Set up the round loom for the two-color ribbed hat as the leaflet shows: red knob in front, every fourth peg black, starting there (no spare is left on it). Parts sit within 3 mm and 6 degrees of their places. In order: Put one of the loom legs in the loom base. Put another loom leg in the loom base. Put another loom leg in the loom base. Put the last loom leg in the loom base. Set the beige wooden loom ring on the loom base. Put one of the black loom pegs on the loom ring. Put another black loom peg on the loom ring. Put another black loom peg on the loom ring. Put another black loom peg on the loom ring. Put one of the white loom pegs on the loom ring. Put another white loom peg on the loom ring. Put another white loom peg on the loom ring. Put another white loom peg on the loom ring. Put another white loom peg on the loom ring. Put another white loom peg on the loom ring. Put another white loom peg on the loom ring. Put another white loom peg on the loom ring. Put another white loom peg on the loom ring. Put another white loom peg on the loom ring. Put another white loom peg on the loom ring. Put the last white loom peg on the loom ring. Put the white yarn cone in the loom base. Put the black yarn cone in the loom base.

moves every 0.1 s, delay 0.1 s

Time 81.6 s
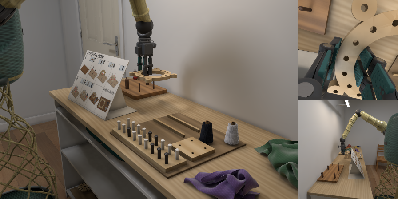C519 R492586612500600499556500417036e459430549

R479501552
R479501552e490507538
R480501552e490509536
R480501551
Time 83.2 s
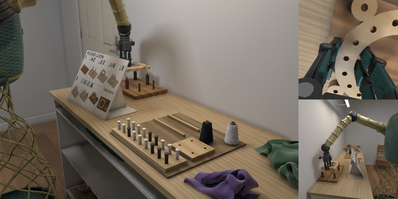C519 R459596701499600499556500417036e438456613

R499512502
R501503499
hold
hold
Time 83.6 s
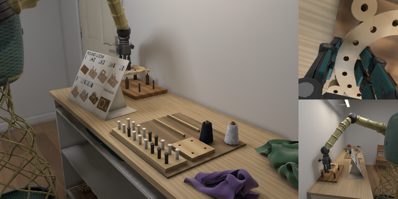C519 R458601702500600500556500417036e437461616

hold
R500502499500499499500
R500504499
R500505500499499500500
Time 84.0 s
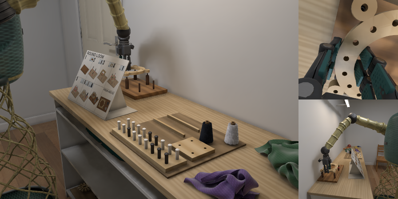C519 R458602702500600500557500418036e437461617

R500504500
R500505500
R500505500
R499505500
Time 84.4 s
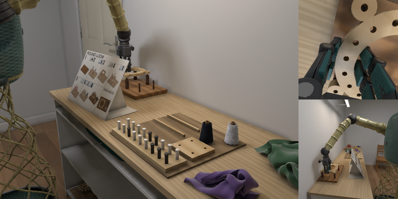C519 R458604702500600500557500418036e437463617

R499505500e503505499
R500505499e503505499
R501504499
R500502500
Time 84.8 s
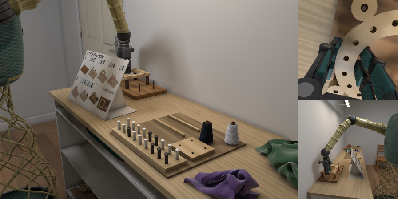C519 R459607702500600500557500418036e438466617

hold
hold
R500500500
hold
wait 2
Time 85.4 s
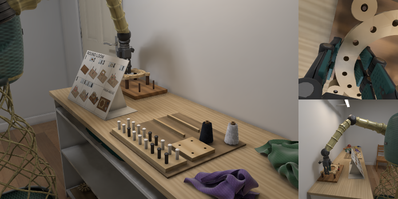C519 R458607702500600500557500418036e438466617

R500499500
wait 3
R500499500500500500511
R500500500
hold
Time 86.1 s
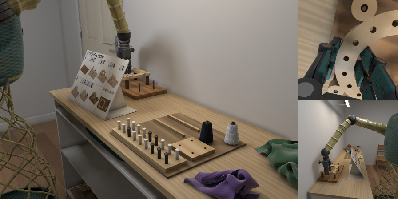C519 R459607702500600500557500418044e438466617

hold
hold
R499495500
R499486500
R502478496
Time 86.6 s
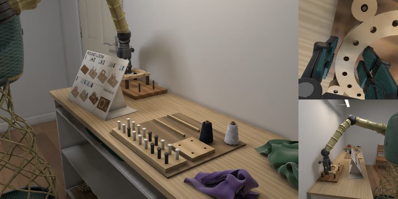C519 R458606702500600500557500418047e438465617

R506473491500500500479
R515478480
R525491466
R531500457e523489470
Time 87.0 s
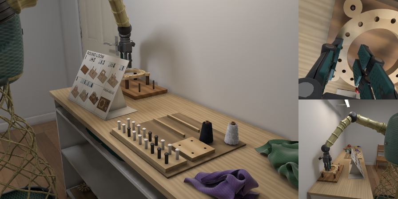C519 R461596697500600500557500418025e439457612

R530502455e524491469
R528502455e521490469
R526502454e519491470
R524502453e517490469
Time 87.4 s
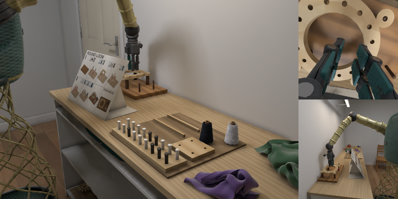C519 R475597678500600500557500418026e449452599

R523502451e516490469
R522502451e516491468
R520502451e515492468
R519502450e513492468
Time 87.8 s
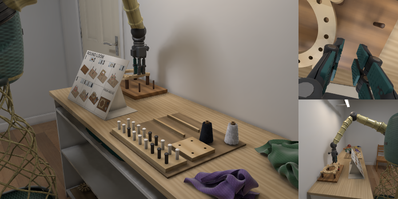C519 R485598657500600500557500418026e456448585

R518502449e512492468
R516502449e512492467
R515503448e511493466
R514502449e509493466
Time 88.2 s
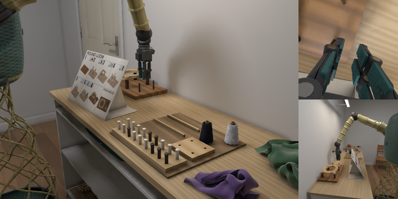C519 R492599634500600500557500418026e461444570

R513502448e508493466
R512502448e508494465
R512502448e507495465
R511502448e506496464
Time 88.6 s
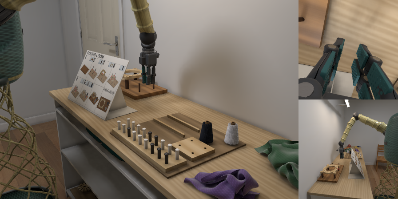C519 R498600611500600500557500418026e465441554

R511502448e505497463
R511502447e505498462
R511502448e504498462
R511502448500501500500e503499463
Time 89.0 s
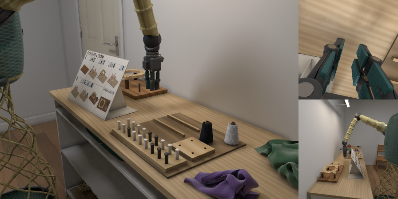C519 R503601588500600500557500418026e468440537

R509502448e501499462
R507503447e500500461
R506502447e498500461
R505502447e497500461
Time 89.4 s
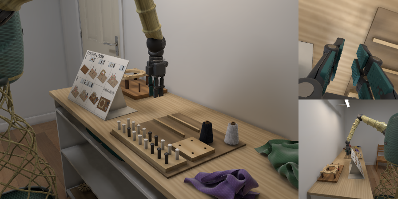C519 R507602565500600501556501417026e468440519

R504502447e496501460
R502502446e494501460
R501502447e493501461
R499502447e491501462
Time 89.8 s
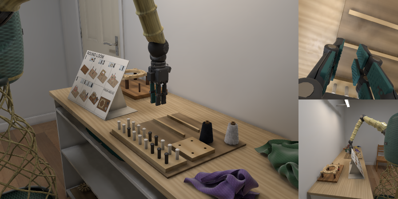C519 R509603541500600501556501417026e466440500

R498502448e490501463
R496502450e489502464
R495501453e488501467
R494501458e488501472
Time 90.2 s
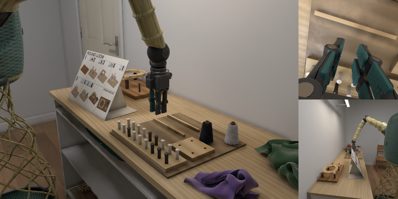C519 R508604518500600501556501417026e461441483

R494501463e489501476
R494501468e491500481
R494501472e492500483
R494503477e494501486
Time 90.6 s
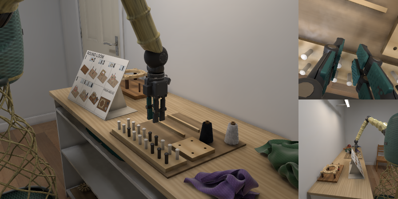C519 R505605501500600501556501417026e456442470

R495505482e496503490
R497506488e499504495
R499506494e502504499
R499504498e502503501
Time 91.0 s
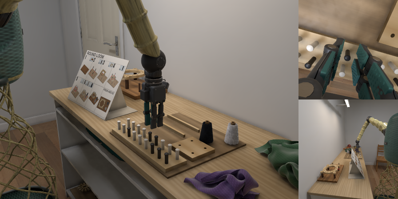C519 R503607492500600501556501417026e453443465

Re501501501
hold
hold
R499501500
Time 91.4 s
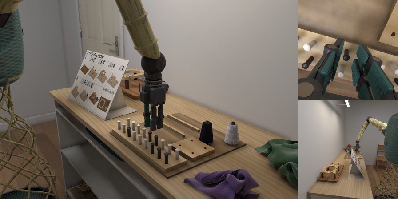C519 R503608492500600500556500417026e454444465

R499506500
R499511500
R499512500
R500510500
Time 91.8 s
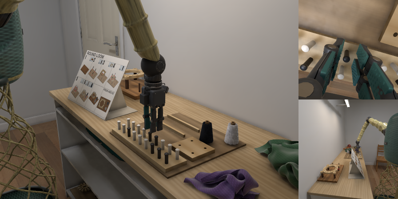C519 R503611492500600500556500417026e455446466

R499505500e503505500
Re500501499
hold
hold
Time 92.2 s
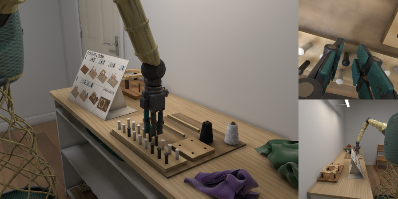C519 R503614491500600500556500417026e457448466

R500499501500500500481
hold
hold
hold
